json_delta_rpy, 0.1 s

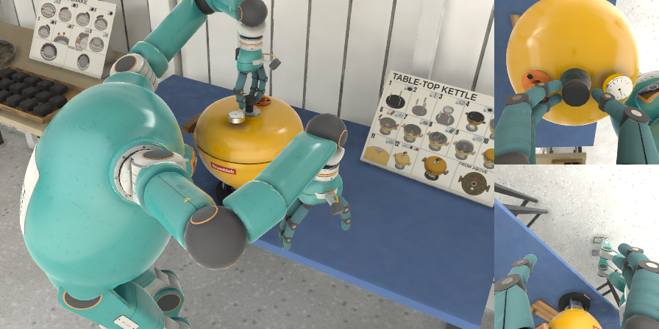R 370 -368 253, -1 0 -100, -100 -9 1, 122, tips 0 -70 146, 12 69 146, -12 69 147. L 363 108 318, -4 0 -100, -74 -67 3, 45, tips 0 32 146, 12 -30 147, -12 -30 147. Base. Camera 21 -1119 987, 22 79 -57, 96 -27 -1

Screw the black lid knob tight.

{"left": {"position": {"x": 0.9, "y": 0.1, "z": -0.3}, "rotation": {"roll": 0.4, "pitch": -0.1, "yaw": 11.9}, "grip": 0.36}}
